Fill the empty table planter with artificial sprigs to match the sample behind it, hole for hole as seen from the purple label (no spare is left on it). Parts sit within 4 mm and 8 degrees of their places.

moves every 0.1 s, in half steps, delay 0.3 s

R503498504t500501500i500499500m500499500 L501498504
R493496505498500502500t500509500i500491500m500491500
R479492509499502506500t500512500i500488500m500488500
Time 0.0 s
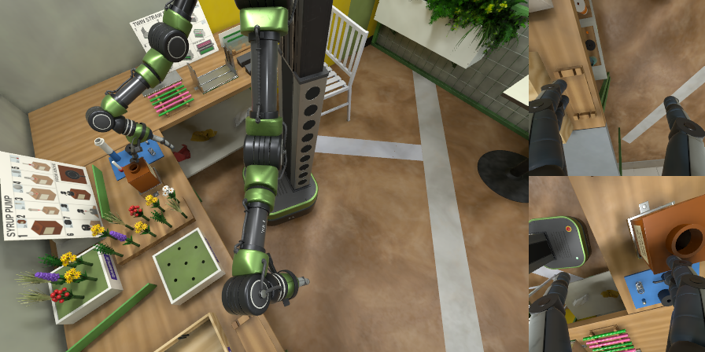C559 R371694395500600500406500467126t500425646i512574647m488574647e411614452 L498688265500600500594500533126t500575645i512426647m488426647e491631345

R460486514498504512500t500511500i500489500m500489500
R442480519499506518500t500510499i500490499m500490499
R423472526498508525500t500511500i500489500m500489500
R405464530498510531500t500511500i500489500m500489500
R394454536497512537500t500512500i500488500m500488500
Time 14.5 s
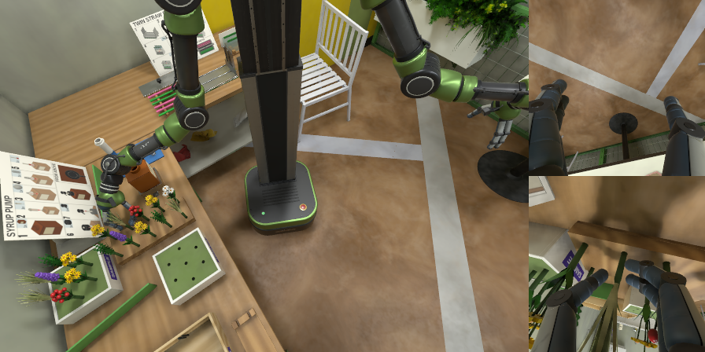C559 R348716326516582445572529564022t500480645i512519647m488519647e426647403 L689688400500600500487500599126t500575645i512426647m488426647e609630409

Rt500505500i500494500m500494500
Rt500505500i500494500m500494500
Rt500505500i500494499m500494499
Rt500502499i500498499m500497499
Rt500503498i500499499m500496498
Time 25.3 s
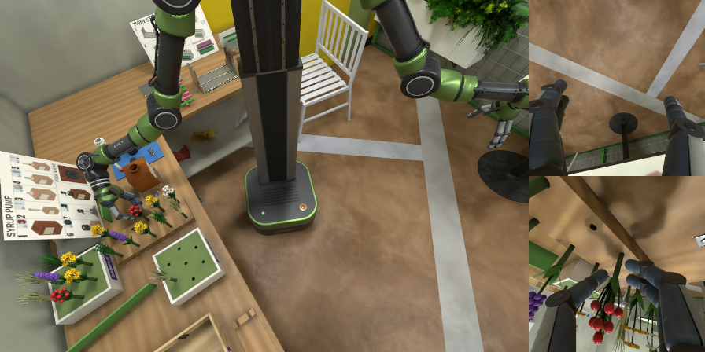C559 R357712337550582471508529595023t500479645i512519647m488520647e407640397 L689688400500600500487500599126t500575645i512426647m488426647e609630409

hold
R500500500
hold
hold
Rt500505500i500494500m500495500
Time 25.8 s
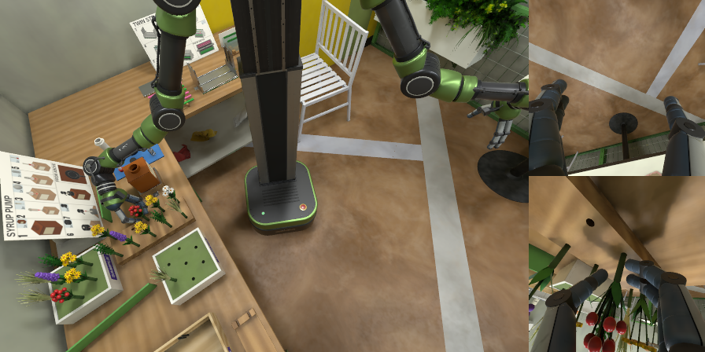C559 R362716335549582471508529595023t500479645i512519647m488520647e409641397 L689688400500600500487500599126t500575645i512426647m488426647e609630409

R500500502
Rt500505500i500494500m500494500
Rt500505500i500494500m500494500
Rt500505500i500494500m500494500
Rt500505500i500494500m500494500
Rt500505500i500494499m500494499
Rt500501500i500498499m500498499
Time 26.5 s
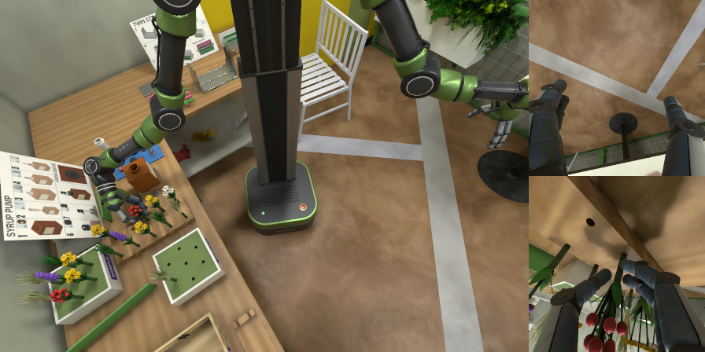C559 R362716334549582471508529595011t500485645i512513647m488514647e409641397 L689688400500600500487500599126t500575645i512426647m488426647e609630409

Rt500503498i500498498m500497498
Ri500499499
Rt500504499i500498500m500495499
R500496500m500495499
R500482500
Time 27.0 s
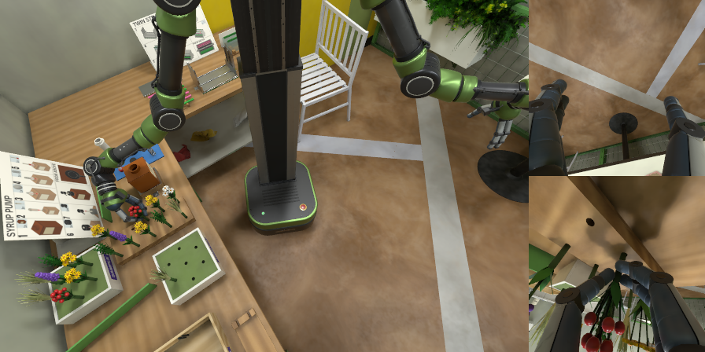C559 R362716335549582471508529595002t500489646i512506646m488510647e409641397 L689688400500600500487500599126t500575645i512426647m488426647e609630409

R500464502
R498440502
R496420501
R484400490498504500500
R470384478496506499500
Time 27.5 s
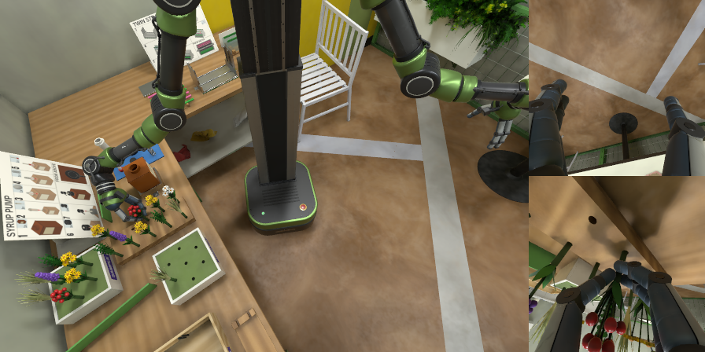C559 R362715334549582471508529595000t500490646i512504646m488510647e410641398 L689688400500600500487500599126t500575645i512426647m488426647e609630409

R456378464494510499500
R447378453490512498500
R441382444488516498500
R440386436486518498500
R444392425486522498500
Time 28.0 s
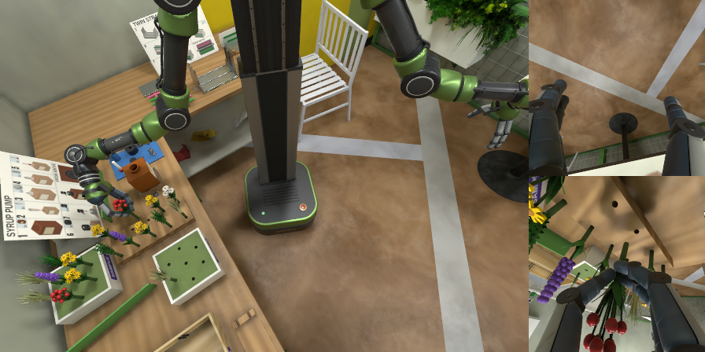C559 R359697332548582469510530595000t500490646i512504646m488510647e412642398 L689688400500600500487500599126t500575645i512426647m488426647e609630409

R455400414484524498500
R472418397482528499500
R492444382480530499500
R513480373479532497500
R529512370479534497500
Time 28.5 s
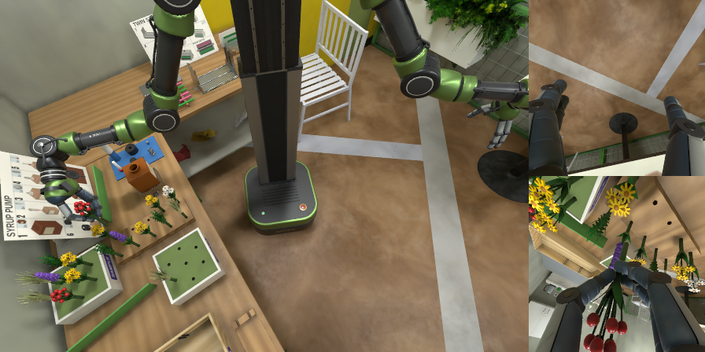C559 R347672317544578455523538589000t500490646i512504646m488510647e405638394 L689688400500600500487500599126t500575645i512426647m488426647e609630409

R540540377479538497500
R549558381480540499500
R556566387480542499500
R563568392482544501500
R570564401486546500500
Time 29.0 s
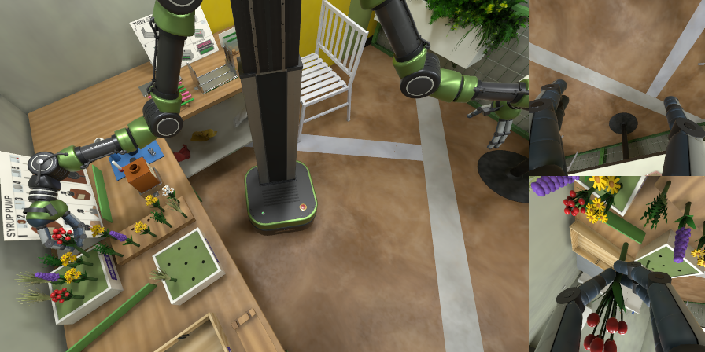C559 R348668292534570437542549577000t500490646i512504646m488510648e409639388 L689688400500600500487500599126t500575645i512426647m488426647e609630409

R575556406488548498500
R578544415490548498500
R581528421491548497500
R583514433497548494500
R584498439499548492500
